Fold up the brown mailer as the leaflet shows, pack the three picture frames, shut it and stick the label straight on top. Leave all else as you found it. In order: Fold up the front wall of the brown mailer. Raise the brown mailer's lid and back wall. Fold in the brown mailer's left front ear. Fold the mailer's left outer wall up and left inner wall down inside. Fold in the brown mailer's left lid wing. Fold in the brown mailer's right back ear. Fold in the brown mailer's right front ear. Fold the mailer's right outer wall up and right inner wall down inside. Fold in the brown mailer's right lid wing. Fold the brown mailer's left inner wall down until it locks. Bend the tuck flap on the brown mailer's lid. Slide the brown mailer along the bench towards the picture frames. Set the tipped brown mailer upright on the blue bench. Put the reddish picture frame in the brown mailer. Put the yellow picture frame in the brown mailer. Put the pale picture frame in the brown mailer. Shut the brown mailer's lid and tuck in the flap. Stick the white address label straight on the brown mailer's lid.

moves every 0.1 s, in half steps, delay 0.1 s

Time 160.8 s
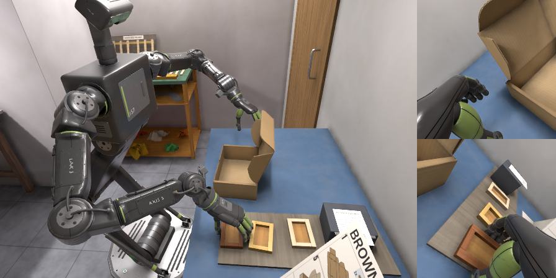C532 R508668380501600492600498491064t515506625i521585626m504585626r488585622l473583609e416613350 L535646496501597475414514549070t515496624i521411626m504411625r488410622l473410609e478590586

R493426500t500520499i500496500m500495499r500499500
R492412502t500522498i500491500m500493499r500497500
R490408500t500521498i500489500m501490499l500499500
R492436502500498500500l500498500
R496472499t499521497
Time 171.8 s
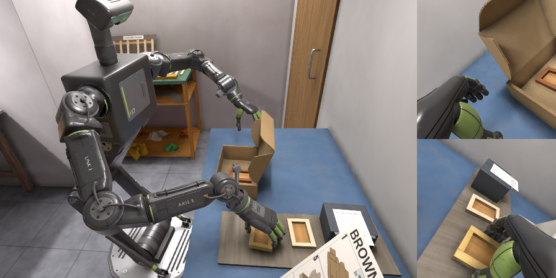C532 R531661376503600506597498475062t515507624i521584625m504584625r488584622l473581609e432613355 L535646496501597475414514549070t515496624i521411626m504411625r488410622l473410609e478590586

R490408500
R493438500
R497476501
hold
hold
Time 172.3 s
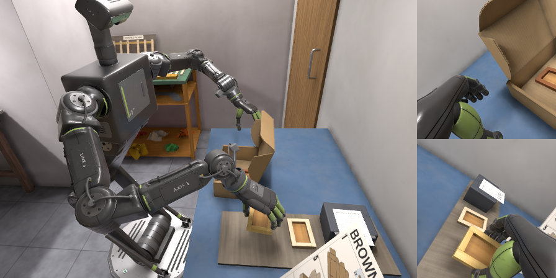C532 R529646376503600506597498475062t515507624i521584625m504584625r488584622l473581609e432608353 L535646496501597475414514549070t515496624i521411626m504411625r488410622l473410609e478590586

R472490530500502500500
R447484560500506500500
R432488575500506500500t499523497e480506494
R427494578500506500500e484508499
R426500583500508500500e491514503
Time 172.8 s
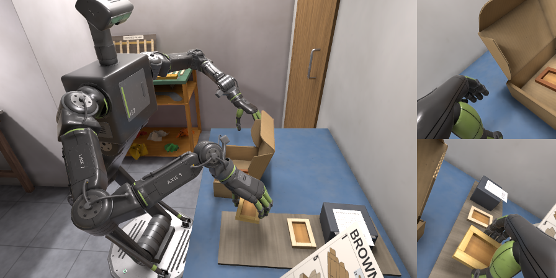C532 R521644386504600506596498472062t515507624i521584625m504584625r488584622l473581609e429609352 L535646496501597475414514549070t515496624i521411626m504411625r488410622l473410609e478590586

R431500583500508500500
R444502585502506501500
R461502589502506501500
R487506593502506501500
R512508596500506500500
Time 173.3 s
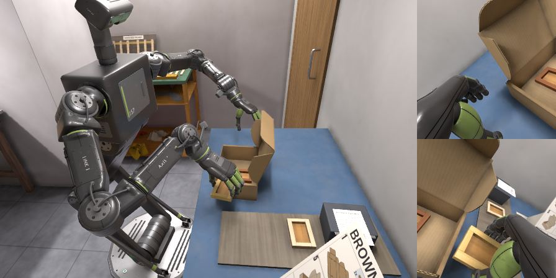C532 R504645411505600506594498465062t514507624i521584625m504584625r488584622l473581609e435618360 L535646496501597475414514549070t515496624i521411626m504411625r488410622l473410609e478590586

R530510598499508502500
R539510599499508502500e580518589
R542508599500506500500e573510589
R542510594501506498500e561506588
R540524576501506498500
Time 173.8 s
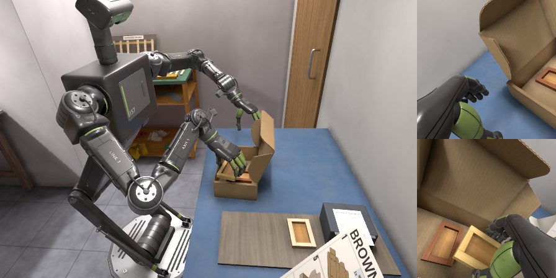C532 R513648435504600505591498459062t514507624i521584625m504584625r488584622l473581609e452622378 L535646496501597475414514549070t515496624i521411626m504411625r488410622l473410609e478590586

R534540553t501523498
R524562526
R514572505
R505562496
R501542496
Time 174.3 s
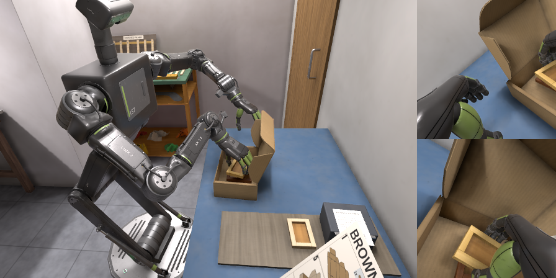C532 R521661448504600505590498457062t514507624i521584625m504584625r488584622l473581609e456626391 L535646496501597475414514549070t515496624i521411626m504411625r488410622l473410609e478590586

R498520499
hold
hold
hold
R498498499500500500500
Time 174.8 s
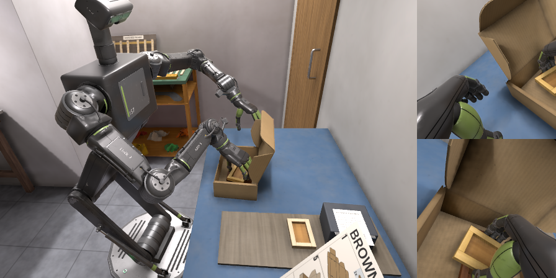C532 R522666448505600506590498457062t514507624i521584625m504584625r488584622l473581609e454628392 L535646496501597475414514549070t515496624i521411626m504411625r488410622l473410609e478590586

hold
hold
hold
hold
Rt501515500i500492500m500496500r500498500
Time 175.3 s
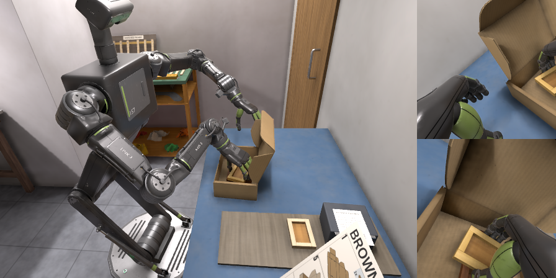C532 R522666448504600506590499457062t514507624i521584625m504584625r488584622l473581609e454628392 L535646496501597475414514549070t515496624i521411626m504411625r488410622l473410609e478590586

Rt500504500i500498500m500499500r500499500
Rt500498500i500501500m500501500r500502500l500502500
Rt500497500i500503500m500504500r500504500l500504500
Rt500496500i500505500m500505500r500505500l500505500
hold
Rt500497500m500503500
Rt500499500
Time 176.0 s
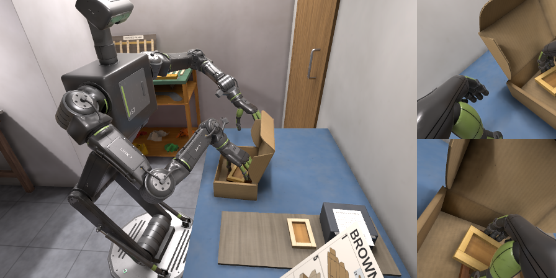C532 R522666448504600506590499457072t514502624i521589625m504589625r488590622l473586609e454628392 L535646496501597475414514549070t515496624i521411626m504411625r488410622l473410609e478590586

R497488498i500502500m500504500r500502500l500504499
R494452498m500504500
R486422495t501498500i500504500m500504500r500504500l500506499
R470420484498500499500
R456440465497496501500m500501500
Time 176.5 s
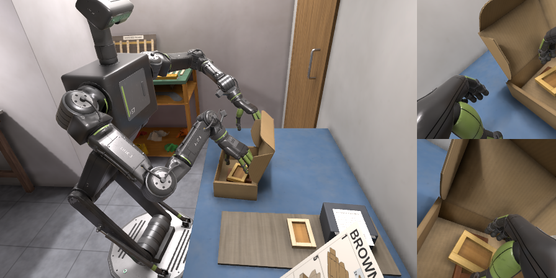C532 R520655447505600506590498457078t515500624i521593625m504594625r488593622l472592608e456626391 L535646496501597475414514549070t515496624i521411626m504411625r488410622l473410609e478590586

R445468438496492502500l500503499e472488435
R443488417496492502500e453490417
R446496412496492502500e441490416
R460498417496490502500e441486423
R483496423496490502500e450478434
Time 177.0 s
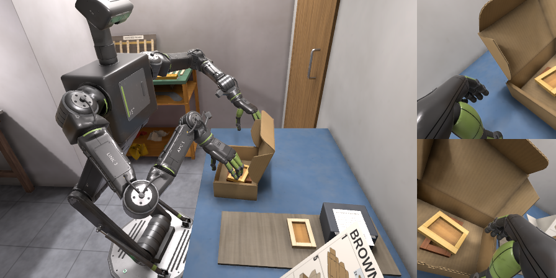C532 R506649429504600503593498463080t515499624i521594625m504594625r488594622l472596607e447623374 L535646496501597475414514549070t515496624i521411626m504411625r488410622l473410609e478590586

R509496426496490502500
R537496431494490501500
R558498433494490501500
R573496436497490501500
R582496437497490501500
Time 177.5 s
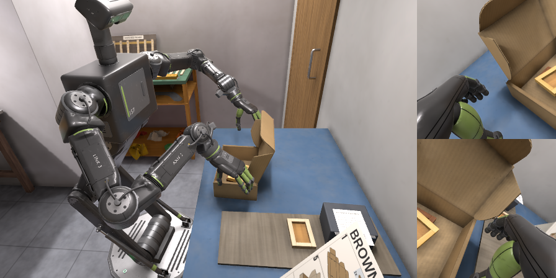C532 R517648408502600499596498474080t515499624i521594625m504594625r488594622l473596607e439615361 L535646496501597475414514549070t515496624i521411626m504411625r488410622l473410609e478590586

R583496438496490499500
R582496440496490499500e530474506
R582496440496492499500e535472509
R583494438496492499500
R585496439496490499500
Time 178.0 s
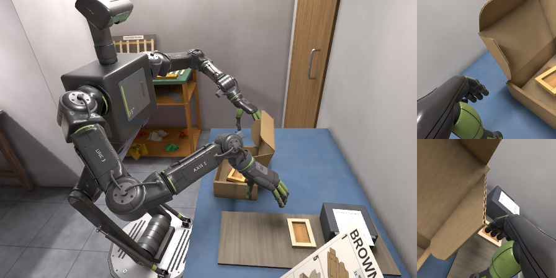C532 R538648393501600495598498481080t515499624i521594625m504594625r488594622l473596607e445610362 L535646496501597475414514549070t515496624i521411626m504411625r488410622l473410609e478590586

R585496439496490499500
R584496441496490499500
R572496448496492499500
R539498471
R510498492497498498500
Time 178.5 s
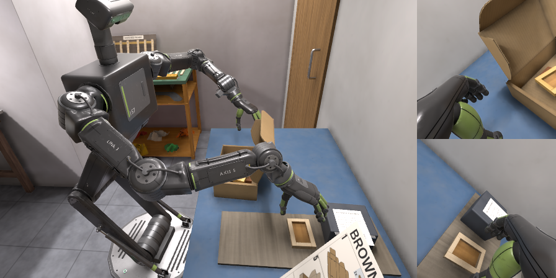C532 R559648378500600492599499490080t515499624i521594625m504594625r488594622l472596607e458603371 L535646496501597475414514549070t515496624i521411626m504411625r488410622l473410609e478590586

hold
hold
hold
R500536500
R502572501
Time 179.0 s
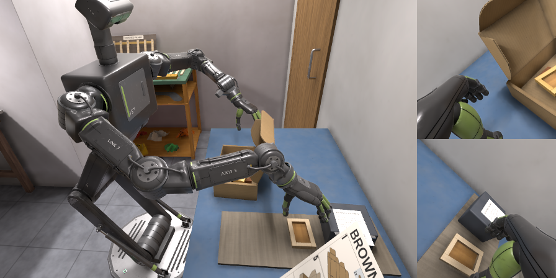C532 R560650377501600491599498490080t515499624i521594625m504594625r488594622l472596607e459603373 L535646496501597475414514549070t515496624i521411626m504411625r488410622l473410609e478590586

R499586502
R497574501
R497556501500500500500
R498534499
R498514499
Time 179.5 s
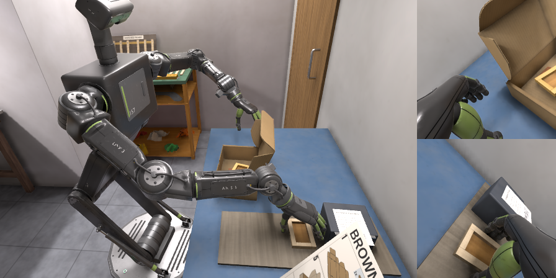C532 R560668378501600491600498490080t515499624i521594625m504594625r488594622l472596607e460610377 L535646496501597475414514549070t515496624i521411626m504411625r488410622l473410609e478590586

hold
Rt500501500
hold
Rt500507500i500494500m500494500r500495500l500495502
R501502498t500513500i500488500m500488500r500489500l500489502
R507500497t500514501i500488500m500488500r500489500l500489502
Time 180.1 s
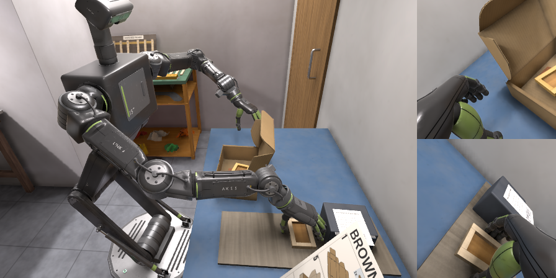C532 R560668378501600491599498490079t515499624i521592625m504592625r488593622l472595607e460610378 L535646496501597475414514549070t515496624i521411626m504411625r488410622l473410609e478590586

R506488499t500513501i500495500m500495500r500496500
R500474500t501503501i499500500m500500499r500494500l500496500
R496446499t501510500i500496500m500498499e494480477
R493420500t500518499i500490499m500495499r500498500
R491404499t500525498i500488499m500494499r500498499
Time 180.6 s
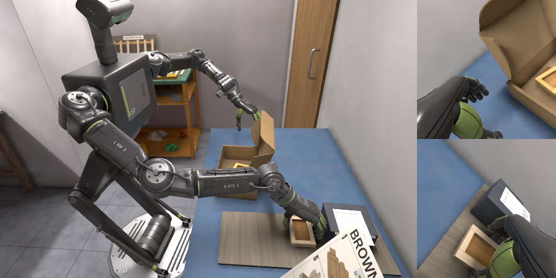C532 R561661378501600491599498490063t516505625i521584626m504583625r488582622l473582609e460606375 L535646496501597475414514549070t515496624i521411626m504411625r488410622l473410609e478590586

R488408499
R493440500t499523498m500493499l500499500
Ri500488499
hold
hold
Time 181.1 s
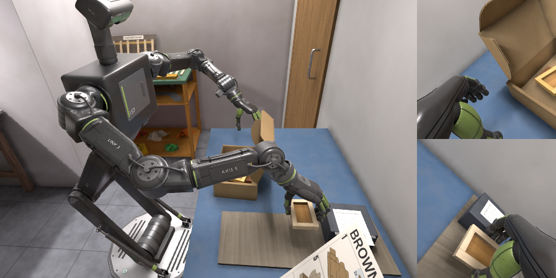C532 R560646378501600491599498490062t515506625i521583625m504583625r488583621l473581609e459602372 L535646496501597475414514549070t515496624i521411626m504411625r488410622l473410609e478590586

R464490517500504500500
R430482535500506500500
R410486543500508500500
R405494547500510500500e449516461
R404500548502510501500
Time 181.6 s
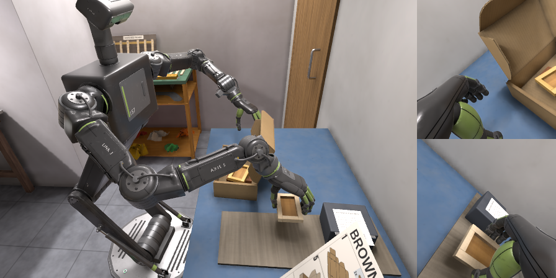C532 R548644384501600491599498486062t515506625i521583625m504583625r488583621l473581609e452605365 L535646496501597475414514549070t515496624i521411626m504411625r488410622l473410609e478590587

R403500550502510501500
R403500550502510501500
R403500550502510501500
R405500551501510503500
R406500552499510502500e482512495
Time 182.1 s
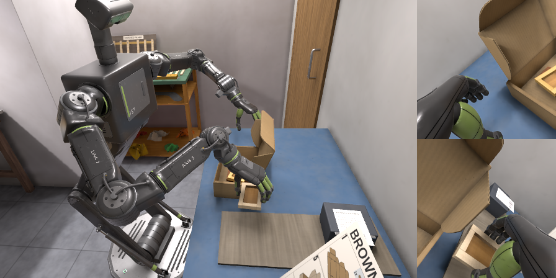C532 R520644399501600492597497476062t515506625i521583625m504583625r488583621l473581609e439611358 L535646496501597475414514549070t515496624i521411626m504411625r488410622l473410609e478590586

R418500556499510502500
R437502561502510501500
R467506572502510501500
R495508581499508502500
R519508588499508502500
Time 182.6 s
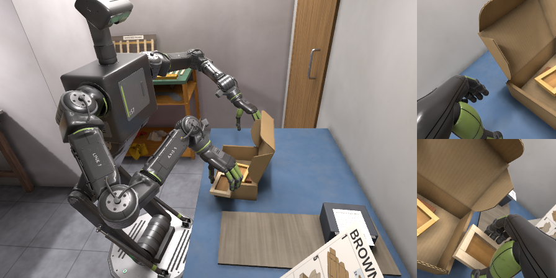C532 R505645413500600492595498468062t515506625i521583625m504583625r488583621l473581609e441615362 L535646496501597475414514549070t515496624i521411626m504411625r488410622l473410609e478590586

R535508594500510500500e574514587
R541510596500510500500t499523497e569508593
R542510594500510500500e560506597
R541514586501508498500e547504590
R538524572501506498500e533504576
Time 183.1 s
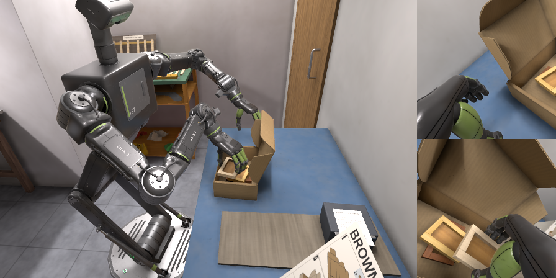C532 R514648438498600491592498460062t514506624i521583625m504583625r488583621l473581609e458619386 L535646496501597475414514549070t515496624i521411626m504411625r488410622l473410609e478590586

R529546539e512510547
R520564509500502500500e492518519
R509560494e487520505
R501540496e490514500
R498518499
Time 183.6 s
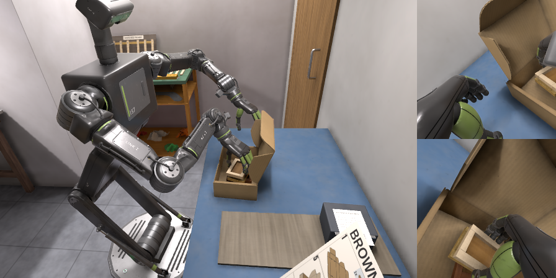C532 R521662448497600491590498457062t514506624i521583625m504583625r488583621l473581609e461623397 L535646496501597475414514549070t515496624i521411626m504411625r488410622l473410609e478590586

hold
hold
hold
R498498499
hold
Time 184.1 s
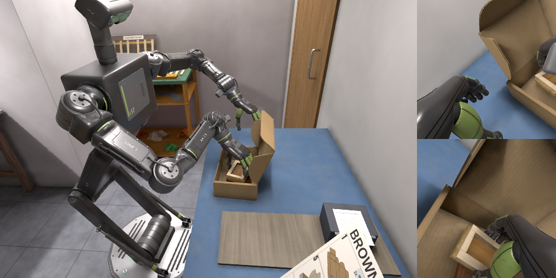C532 R521662448498600491590498456062t513506624i521583625m504583625r487584621l473581609e461623397 L535646496501597475414514549070t515496624i521411626m504411625r488410622l473410609e478590586

R498500499
Rt502523498
hold
R498498499
hold
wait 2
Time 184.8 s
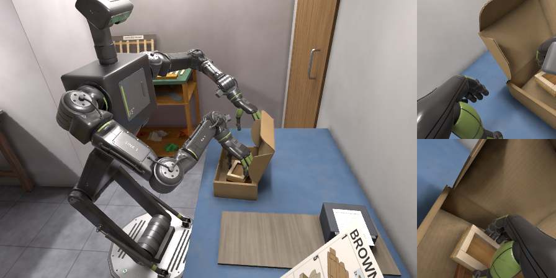C532 R522662448497600491590498457062t513506624i521583625m504583625r487584621l473581609e461623397 L535646496501597475414514549070t515496624i521411626m504411625r488410622l473410609e478590586

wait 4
Rt502520499i499490499m501494499r500497500
Rt501508500i500496500m500498500r500499500
Rt500499500i500501500m500501500r500501500l500501500
Rt500497500i500503500m500503500r500503500l500503500
Rt500496500i500505500m500505500r500505500l500504500
Rt501497500i500506500m500505500r500506500l500507500
Rt501500500i500504500
Rl500506499
R498494499t501500500i500502500m500502500r500502500l500505499
